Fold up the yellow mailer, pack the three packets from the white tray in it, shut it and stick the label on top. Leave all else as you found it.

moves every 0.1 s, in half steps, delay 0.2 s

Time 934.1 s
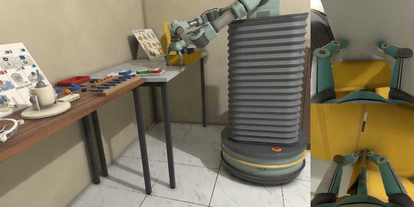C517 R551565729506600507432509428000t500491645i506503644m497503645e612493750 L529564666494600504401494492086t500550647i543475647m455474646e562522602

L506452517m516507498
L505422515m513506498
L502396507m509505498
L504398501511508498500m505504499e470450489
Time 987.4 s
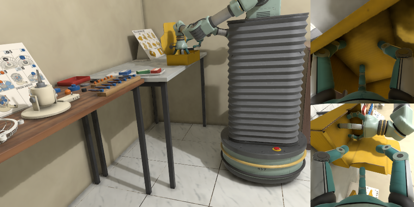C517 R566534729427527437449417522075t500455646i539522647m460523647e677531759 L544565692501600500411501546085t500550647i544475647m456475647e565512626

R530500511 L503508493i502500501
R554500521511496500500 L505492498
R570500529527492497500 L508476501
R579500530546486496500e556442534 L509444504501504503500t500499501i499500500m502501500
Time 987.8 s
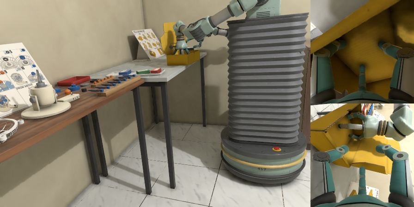C517 R569534730427528437449417522075t500455646i539522647m461523647e681530759 L544565692501600499411501545085t500551646i544475647m456475647e565512626

R580502531563480496500 L512406507501506503500t500490500i487507498m512506498
R563504513569476494500 L510384502504504501500t500478497i472515493m527514493
R529504485565474493500 L505382493505496498500t500498500i498500500m501500500
R496504456559472492500 L495404474512478492500
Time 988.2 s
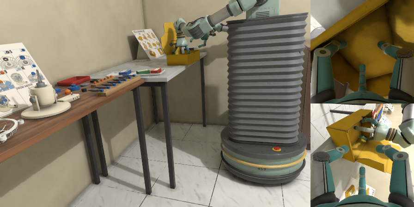C517 R581535736433545441447415496075t500455646i539522647m461523647e691519766 L545556693500600500412500547070t500544646i538479646m463479646e562506625

R473504436556468489500 L484436451521456484500e464486431
R463504424558462488500 L481464433530436477500
R458504413564456484500 L478480423535426475500
R456504408567452483500 L479484421537424471500
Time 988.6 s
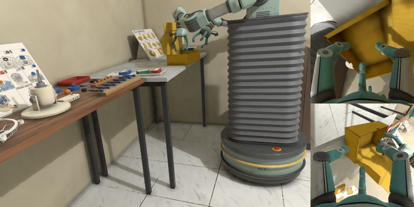C517 R581537730445566449447425460075t500455646i539522647m461523647e679515769 L544541689504600508406501534073t500545647i538478647m462478647e556501615

R455504406568450483500e311482473 L479486421536424469500
R463502424557458485500e339480467 L476486422533426463500
R475500452538472491500 L473484425531428458500
R483498477522482493500 L467482430530430454500
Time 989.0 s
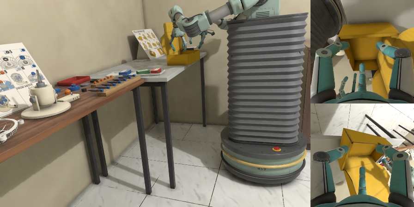C517 R575539715464586465457451424075t500455646i539522647m461523647e651512766 L540539678511594531401514493075t500545647i539477647m461478647e554508593

R477500487518482492500 L464480433530432449500
R458504482525472486500 L460478436528434444500e522528419
R433508474536458477500 L457480434525438439500
R421508476540450473500 L456480436524442436500
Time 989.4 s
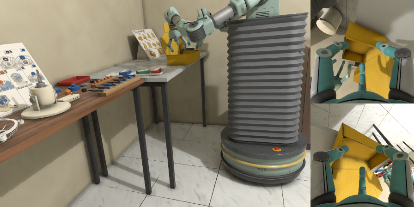C517 R571540711472593475466466412075t500455646i539522647m461523647e639509763 L535536667518583553418542461075t500545647i539477647m461478647e557513576

R423504490540450473500 L455482438525444435500
R433508507533456474500 L457486460524448432500
R447516514527462478500 L456494496523452429500
R464538516519474484500 L456502530520458426500
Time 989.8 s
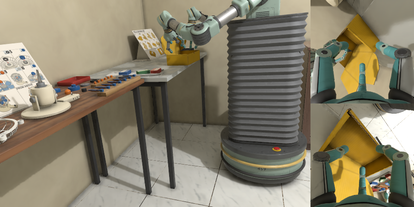C517 R559542709491599491487489401075t500455646i539522647m461523647e618501753 L528533657524567571455572447075t500545647i539477647m461478647e560515566

R478564513510484491500e478544455 L455506551519462422500
R490586509 L455508558517464421500
R497598503 L454508559518466419500
R499590502 L464506549517472434500
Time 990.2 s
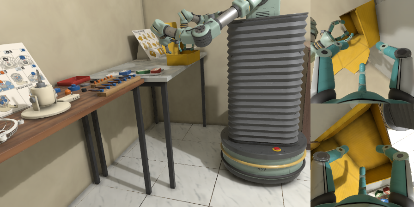C517 R553549711501600500502500400075t500455646i539522647m461523647e613504745 L520533661530546584502587451075t500545647i539477647m461478647e559517573

R500576500 L480504531509482459500
R502558501 L493500512505490482500
R503544499
R503530499 L503498499
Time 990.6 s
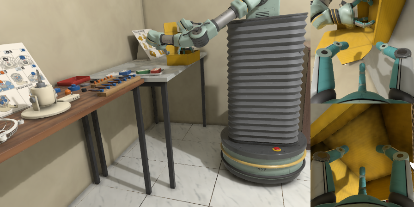C517 R552564712501600500502500400075t500455646i539522647m461523647e615514742 L514534669530528591539584461075t500545647i539477647m461478647e559518581

hold
Ri499501501m499501501
R506528502m498501501
Ri499502502
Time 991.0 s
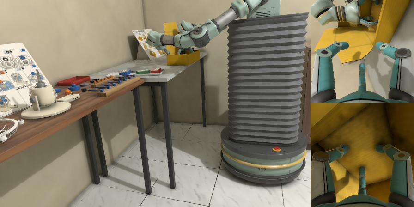C517 R552565711500600499502499400075t500455646i540522646m461522646e615515741 L515533669529527592540584462075t500545647i539477647m461478647e559518582

Rt500499501i498502502
Rm497501501
hold
R506528500i498502502 L500498504
Rm497501502
Rt500498501m496501502
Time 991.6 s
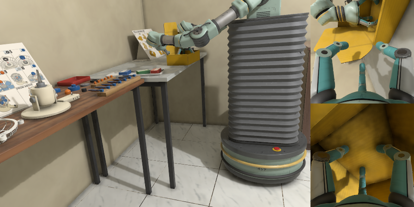C517 R552565711500600500502500400075t500455646i541522646m462523646e615515741 L514533669529528592540583462075t500545647i539477647m461478647e559518582

Ri497502502
hold
Ri497503502
Rm495501502
L502498505
Rt500497501i497503502 L519498522
Rm494502502 L538500540
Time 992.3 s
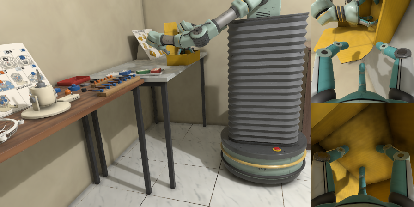C517 R552565711500600499503499400074t500455647i540522646m462522646e615514741 L514533669529528592540583462075t500545647i539477647m461478647e559518582

L557500530501496498500
Ri497504502 L567500510501490498500
Rt500497500 L574500496500486500500
Rm493502501 L577500499500484500500m501500500
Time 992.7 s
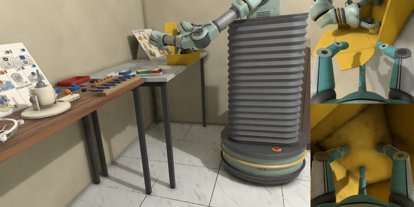C517 R552565711500600499503499400074t500455647i540522647m462523647e615514741 L520533674529527592540583462075t500545647i539477647m460477647e562523579

R506530500503502499500i496504502 L575500516500484500500
Rt500497500 L573498532501482498500m505502500
L565496548501482498500m507502500
Rm492503501 L556496562500482500500m508502500
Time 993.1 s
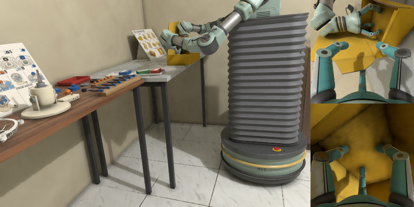C517 R552565711500600499503499400075t500454647i540522647m462522646e615514741 L532534674519528594544583466078t500545647i539477647m455476647e570530569

Ri496505501 L539498571500484500500m508501500
Rt500499500 L524498578502484501500m509501500
L504496579502486501500m508501499
Rm492503502 L485496578500486500500
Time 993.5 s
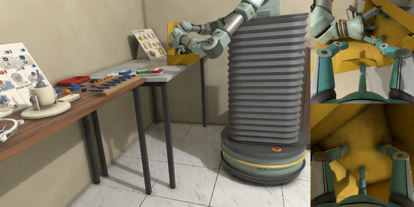C517 R552565711501600499503499400075t500453646i540522647m461522646e615514741 L540533683509528596548583471076t500545647i539477647m459477647e573534571

Rt500499501i496505502m492503502 L469496571500486500500
L461500564500488500500
L468500544500492500500m499499501
Rm491503502 L480500524m497498501
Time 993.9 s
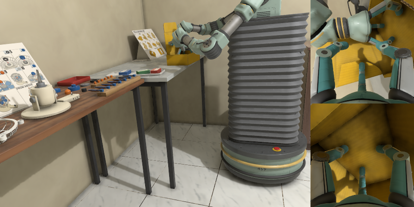C517 R552565712500600499503499400075t500454647i540523646m461523646e615514741 L537533695501527596550583476072t500545647i539477647m466479645e572535582

Lm496498501
Lm495498501
Lm495498501
Rt500499500 L501500498m494498501
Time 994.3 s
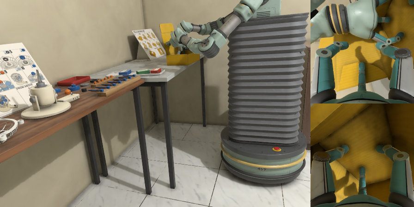C517 R552565712500600499503499400075t500454647i540523647m461523647e615514741 L534533699499527596550583477072t500546647i539477647m465478646e571534585

Rm491503501 L514500475500504500500
L528500449500510500500m494498500
L534502423500516500500m495498500e511504431
Ri497504501m490502501 L528502410500518500500e510500424
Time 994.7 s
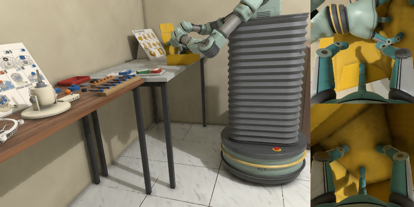C517 R552565712500600499503499400075t500454647i540523647m461523647e615514741 L535533697500527596550583477074t500546647i539477647m462477647e571535582

L504500401500522500500m497499500e504488429
L482500401500522500500
L476498427m500500499
L484498458m502501500
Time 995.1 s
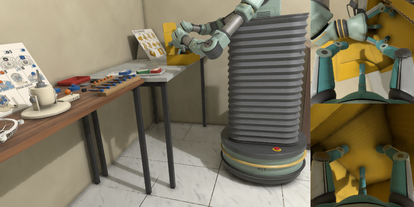C517 R552565712500600499503499400075t500454647i540523646m461523646e615514741 L539533683509528596547583471077t500546647i539477647m458476647e572534570

Lm503501500
hold
hold
hold
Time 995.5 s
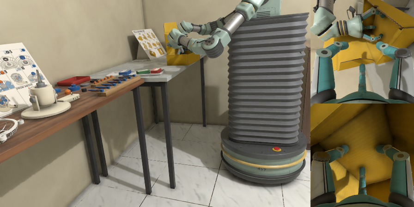C517 R552565712500600499503499400075t500454647i540523646m461523646e615514741 L537533675514527595546584469076t500546647i539477647m460477647e572532567

hold
Rm489503502 L499500502
L499502502
Ri497504502
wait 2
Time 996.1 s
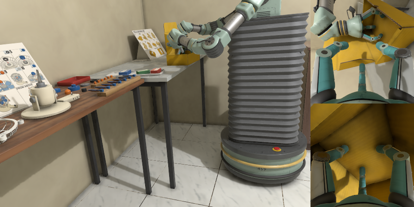C517 R552565712500600499503499400075t500454647i540523646m461523646e615514741 L536533675514527595546584469075t500546647i539477647m460477647e572532567

hold
R504510500 L501490475
R503492497504502501500 L502480445
R488480491511502515500e497502497 L501472419
R471474480519502529500t500501500i499503501e498510489 L504468416
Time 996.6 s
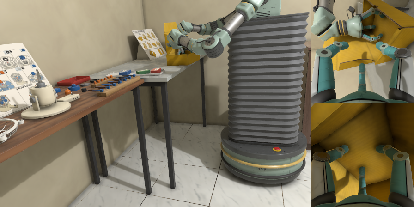C517 R552565712500600499503499400076t500454647i539523647m460523647e615514741 L536533674514527595546584469075t500546647i539477647m460477647e572531564

R456472470528502545500i499501500m502499499e498524478 L507476436500502500500
R447474469529502552500i501498499m508498499
R451482483523500541500i502497499m508498499 L504492489
R457490501512500524500i502497499m506499499
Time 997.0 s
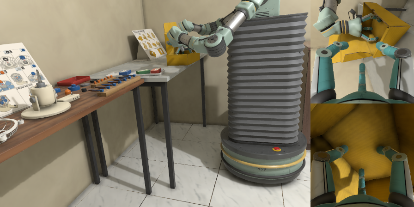C517 R546562709485598510501510401081t500454647i537526648m453525648e615517739 L536529661514527595546583469075t500546647i539477647m460477647e574529554

R473494509m503499499
hold
hold
R502496501
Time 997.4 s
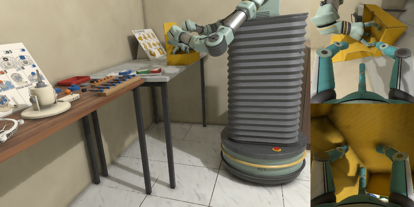C517 R539560709471594517499517402076t500454647i539523647m460523647e614518737 L536529661515527595546583469075t500546647i539477647m460477647e574528554

hold
hold
hold
hold
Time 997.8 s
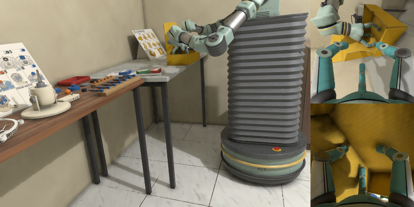C517 R539560709471594517499518402075t500454647i539523647m460523646e614518737 L536529661515527595546583469075t500546647i539477647m460477647e574528554

R506498502 L504496500
hold
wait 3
R486496508500496500500
R470496512500492500500
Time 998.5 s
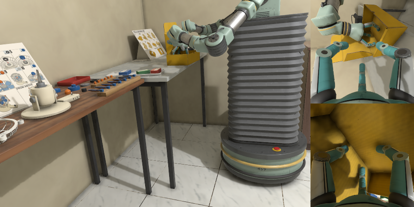C517 R539560709471594517499517402075t500454647i539523647m460523646e614518737 L537529661515527595546583469075t500546647i539477647m460477647e574528553

R455496517500488500500
R451496516499488502500
R449496517499486502500
R453496516499488502500
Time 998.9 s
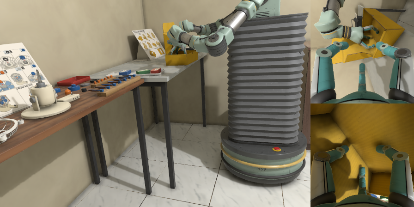C517 R533560711470594515505518402075t500454647i539523647m461523646e612516735 L537529661515527595546583469075t500546647i539477647m460477647e574528553

R467496513
R483496506
R495498502500498500500
hold
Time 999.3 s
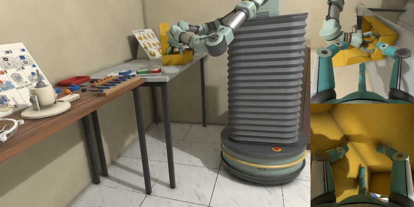C517 R526560713469594514510517402075t500454647i539523647m461523646e609514733 L537529661515527595546583469075t500546647i539477647m460477647e574528553

hold
hold
R519482494
R532462489
R539430487
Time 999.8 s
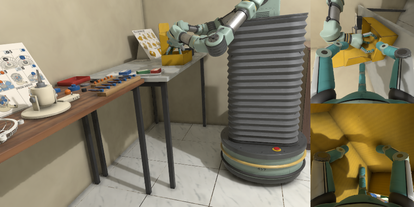C517 R526560713469594513510517402075t500454647i539523647m461523646e609514733 L537529661515527595546583469075t500546647i539477647m460477647e574528553

R535404488
R528386489
R525384490
R517414494500500500500
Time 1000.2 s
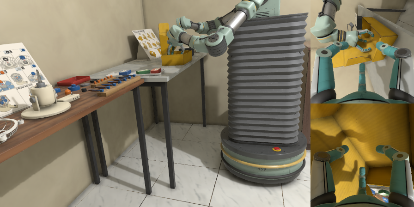C517 R531549711469594513510517402075t500454647i539523647m461523646e609509738 L537529661515527595546583469075t500546647i539477647m460477647e574528553

hold
R506482500
hold
hold
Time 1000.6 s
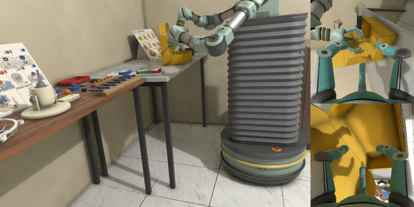C517 R534537710469594514510518402075t500454647i539523647m461523646e607502740 L537529660515527595546583469075t500546647i539477647m460477647e574528553

hold
R520490497 L495498451481502504500t500502500i502499500m499500500
R536484495 L488500401465504508500
R552478494e515492523 L479500359451504511500t500501500
